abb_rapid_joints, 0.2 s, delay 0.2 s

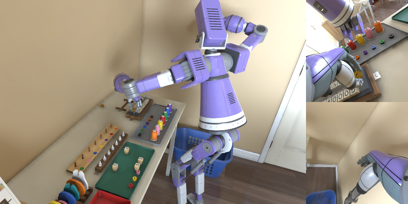R joints 23 115 17 111 102 -64 29, 452 -355 441, 0 0 -100, 100 0 0, 96, tips 15 -12 123, 21 106 124, 4 106 125, -13 107 122. L joints 71 56 -64 83 102 -96 -120, 384 298 67, 0 0 -100, 79 61 0, 20, tips 16 -29 124, 24 -63 125, 6 -64 125, -10 -43 56. Torso joints 463. Base. Camera -760 1061 893, 68 -55 -48, -59 -80 8
T_ROB_R: MoveAbsJ [22.9,114.5,17.5,110.7,102.2,-63.7,29.1], vmax, fine, tool0;
T_ROB_R: g_MoveTo 96.0;
T_ROB_R: Set_thumb [14.9,-12.0,123.1];
T_ROB_R: Set_index [21.1,105.7,124.2];
T_ROB_R: Set_middle [3.9,106.3,125.3];
T_ROB_R: Set_ring [-12.5,106.7,121.6];
T_ROB_L: MoveAbsJ [71.1,56.5,-64.2,83.2,101.7,-96.5,-119.9], vmax, fine, tool0;
T_ROB_L: g_MoveTo 19.7;
T_ROB_L: Set_thumb [15.6,-28.7,124.1];
T_ROB_L: Set_index [24.1,-62.7,124.9];
T_ROB_L: Set_middle [5.9,-64.2,125.0];
T_ROB_L: Set_ring [-9.9,-42.6,55.8];
Set_torso [462.7];
Set_base [0.0,0.0,0.0];

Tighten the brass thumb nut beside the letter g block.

T_ROB_R: MoveAbsJ [22.9,114.4,17.4,110.6,102.3,-63.7,29.1], vmax, fine, tool0;
T_ROB_L: MoveAbsJ [71.4,56.0,-64.2,83.3,101.3,-97.3,-120.7], vmax, fine, tool0;
T_ROB_L: g_MoveTo 5.0;
T_ROB_L: Set_thumb [13.3,-37.1,122.1];
T_ROB_L: Set_index [23.2,-59.1,124.3];
T_ROB_L: Set_middle [5.9,-58.7,123.6];
T_ROB_L: Set_ring [-9.9,-43.6,55.8];
Set_base [0.0,-0.1,0.0];
